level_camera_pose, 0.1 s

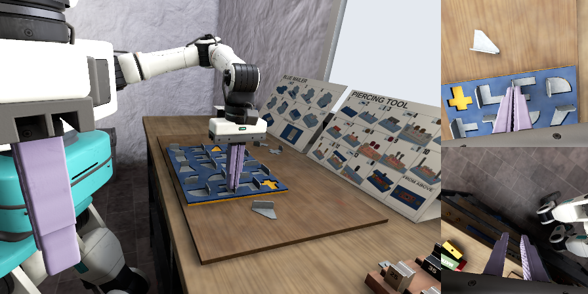R -133 169 171, 0 100 0, -71 0 71, 24. L 55 310 551, 1 100 0, -94 1 -34, 1. Base. Camera 350, 3 36 93, 100 -8 0
R467542293500600500429500571024 L514578388501600500406501466001 B500500500

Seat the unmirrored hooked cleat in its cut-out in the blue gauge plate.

L514578388501600500406501466024
